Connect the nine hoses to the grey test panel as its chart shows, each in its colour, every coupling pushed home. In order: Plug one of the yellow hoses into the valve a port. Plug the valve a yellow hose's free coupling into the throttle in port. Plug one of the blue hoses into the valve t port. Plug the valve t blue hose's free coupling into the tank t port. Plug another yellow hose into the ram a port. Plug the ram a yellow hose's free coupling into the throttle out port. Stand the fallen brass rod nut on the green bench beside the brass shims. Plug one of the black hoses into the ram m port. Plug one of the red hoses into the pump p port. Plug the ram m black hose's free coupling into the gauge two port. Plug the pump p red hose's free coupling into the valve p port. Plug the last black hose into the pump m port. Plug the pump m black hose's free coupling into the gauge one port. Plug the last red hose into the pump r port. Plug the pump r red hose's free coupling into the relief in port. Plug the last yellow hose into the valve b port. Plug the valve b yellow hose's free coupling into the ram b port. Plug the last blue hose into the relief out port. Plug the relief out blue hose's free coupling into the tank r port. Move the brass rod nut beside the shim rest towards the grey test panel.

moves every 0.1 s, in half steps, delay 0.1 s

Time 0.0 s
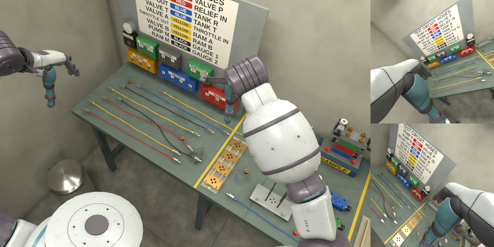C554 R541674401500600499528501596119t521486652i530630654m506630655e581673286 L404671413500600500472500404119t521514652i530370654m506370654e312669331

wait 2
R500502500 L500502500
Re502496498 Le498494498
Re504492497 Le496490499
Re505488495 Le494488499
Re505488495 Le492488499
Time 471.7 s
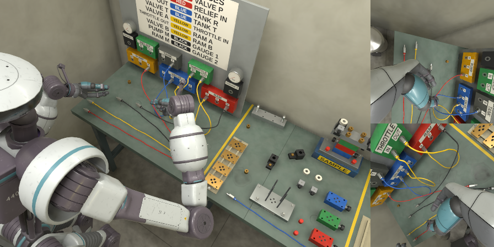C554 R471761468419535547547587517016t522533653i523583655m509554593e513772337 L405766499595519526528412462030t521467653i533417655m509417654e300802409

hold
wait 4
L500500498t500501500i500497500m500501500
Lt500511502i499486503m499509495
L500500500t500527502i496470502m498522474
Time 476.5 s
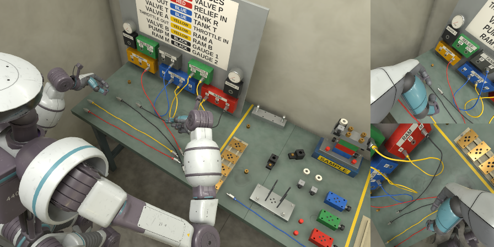C554 R488775452417541537549586514016t522533653i523583655m509554593e517765318 L409768499578563493523462410016t524467633i526417635m508446593e309802421

hold
hold
hold
L500500502503502504500
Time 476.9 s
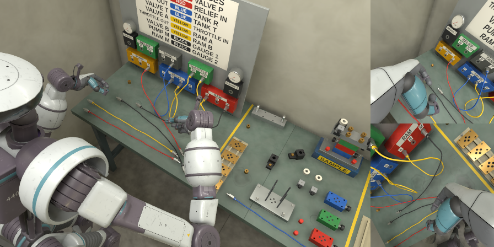C554 R488775452417541537549586514016t522533653i523583655m509554593e517765318 L409768499578563493523462410016t524467633i526417635m508446593e316805417

L500500502507506507500
L502498502509510509500
L506500499514514512500
L508500501517520518500
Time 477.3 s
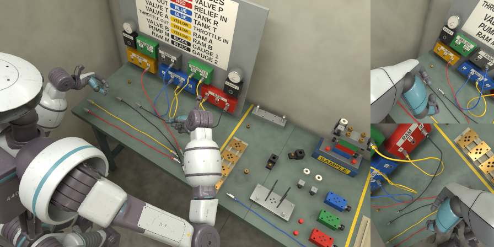C554 R488775452417541537549586514016t522533653i523583655m509554593e517765318 L409768500575566493521467408016t524467633i526417635m508446593e314804420

L508500501520522521500
L508500501522524521500
L508500499524524521500
L508500499522524521500
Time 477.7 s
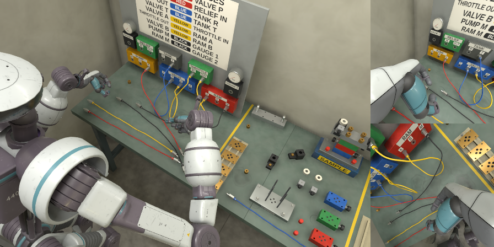C554 R488775452417541537549586514016t522533653i523583655m509554593e517765318 L410769500561579493507485401016t524467633i526417635m508446593e307800428

L508500501522524521500
L508502501522524521500
L510500498521524519500
L510500496521524519500
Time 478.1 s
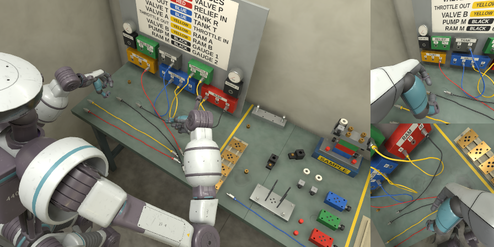C554 R488775452417541537549586514016t522533653i523583655m509554593e517765318 L412770500546589497490502400016t524467633i526417635m508446593e301795437

L510502496522524521500
L508502499524524521500
L510502498522524521500
L512506500522524521500
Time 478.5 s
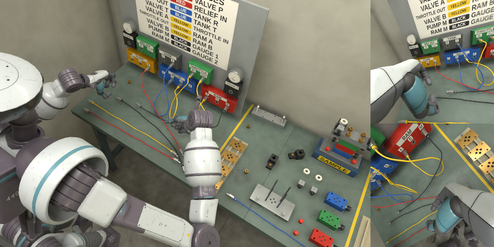C554 R488775452417541537549586514016t522533653i523583655m509554593e517765318 L413770500533594504474514404016t524467633i526417635m508446593e296789446

L514510502520526521500
L519520505516526522500
L528532512512526522500
L542552522501526520500
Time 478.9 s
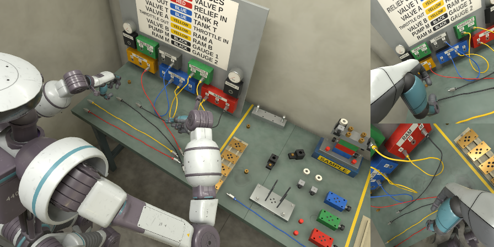C554 R488775452417541537549586514016t522533653i523583655m509554593e517765318 L416774501517598514451521415016t524467633i526417635m508446593e294784454

L554570532493524519500
L561582537486520516500
L563586537486514512500
L560586533489508506500
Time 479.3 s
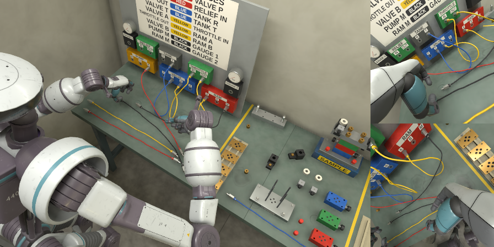C554 R488775452417541537549586514016t522533653i523583655m509554593e517765318 L427789507504600507436508424016t524467633i526417635m508446593e302782461

L555584526494504503500
L543568517498502500500
L530548511
L515524508
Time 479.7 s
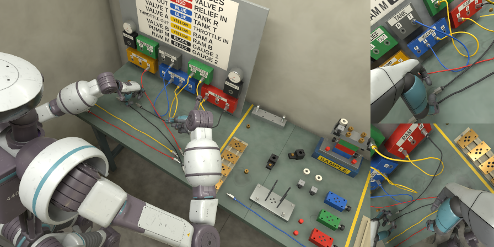C554 R488775452417541537549586514016t522533653i523583655m509554593e517765318 L437805512501600502433503426016t524467633i526417635m508445593e312785462

L504508501500500498500
Le494496503
L500500498
hold
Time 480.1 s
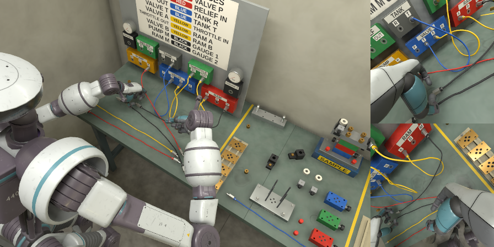C554 R488775452417541537549586514016t522533653i523583655m509554593e517765318 L438807513502600502433503426016t524467633i526417635m508445593e313786461

R500500500 L502502502
L503514506
L504526510500502498500
L503532508
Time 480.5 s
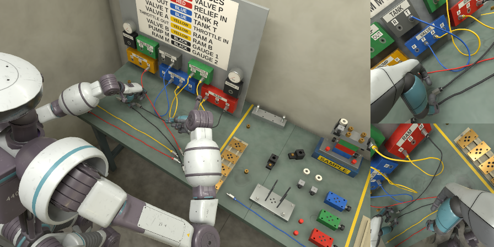C554 R488775452417541537549586514016t522533653i523583655m509554593e517765318 L438808513502600502433503426016t524467633i526417635m508445593e313786461

L501530504500502500500
L500528500
L500524500
L500516500
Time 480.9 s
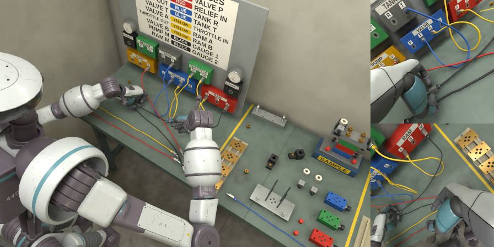C554 R488775452417541537549586514016t522533653i523583655m509554593e517765318 L439815515502600502432503427016t524467633i526417635m508445593e312786460

hold
hold
L500504500
Lt500498500i500502500
Lt500495500i500505500
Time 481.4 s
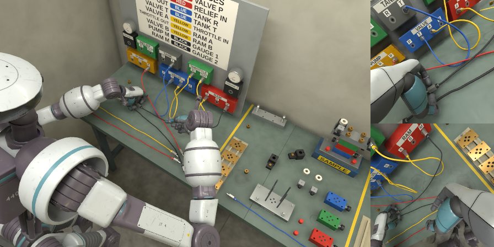C554 R488775452417541537549586514016t522533653i523583655m509554593e517765318 L439816514502600502432503427015t524467633i526417635m508445593e312787459

hold
Li501505500
Li501505500
Lt500498500i501505500
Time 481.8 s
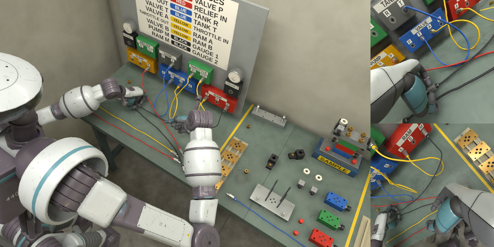C554 R488775452417541537549586514016t522533653i523583655m509554593e516765318 L439816514502600502432503427010t524464633i526422636m508446593e312787459

Lt500498500i500505500
Lt500497500i500505500
Lt500501500i500501499
Lt501496499i501504498m500500498
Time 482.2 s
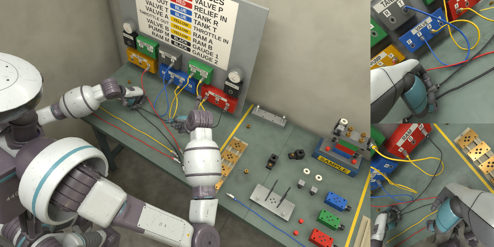C554 R488775452417541537549586514016t522533653i523583655m509554593e517765318 L439816514502600502432503427005t524462633i527428636m508446593e312787459

Lt501491497i502508496m500501496
Lt501494498i501506497
Lt500496499i500503499m500500496
L500502500i500503499
